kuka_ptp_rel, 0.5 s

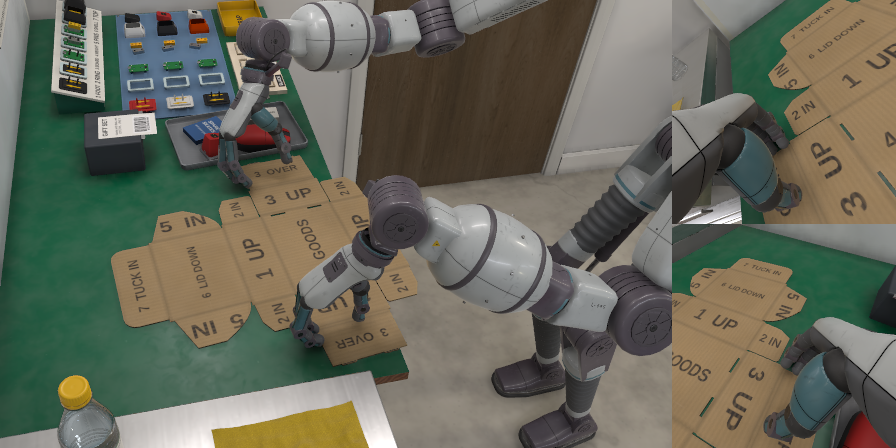R joints 58 32 -29 81 62 -78 17, 771 -204 840, -37 36 -86, 92 24 -30, 73, tips 22 12 154, 30 105 155, 6 105 155. L joints 45 16 -14 100 12 -95 21, 732 206 828, -19 -1 -98, -98 -10 19, 56, tips 22 -20 154, 30 -96 155, 6 -96 155. Torso joints 492. Base. Camera 980 914 1731, -23 -70 -68, -96 26 6

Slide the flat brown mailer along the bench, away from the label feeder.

R: PTP_REL {A1 -8.76, A2 4.91, A3 2.99, A4 13.42, A5 -2.18, A6 1.05, A7 10.91}
R: GRIP(73.5)
L: PTP_REL {A1 -2.51, A2 1.38, A3 0.07, A4 3.86, A5 2.49, A6 -0.20, A7 -2.90}
L: GRIP(56.0)
